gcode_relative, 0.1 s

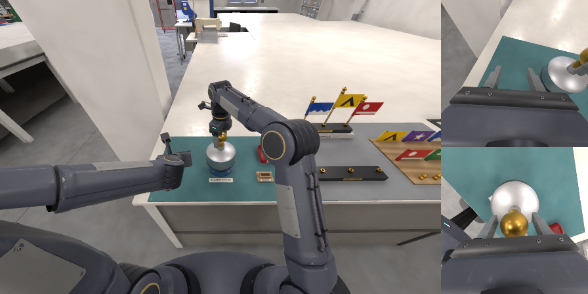R 571 0 193, -1 0 -100, 90 -43 0, 75. L 474 172 202, 80 18 -57, 21 -98 0, 56. Base. Head 0 45. Camera 54 1 665, 71 0 -71, 0 -100 0

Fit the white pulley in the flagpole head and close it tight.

T1 G91 G1 X-0.9 Y-1.9 Z17.4
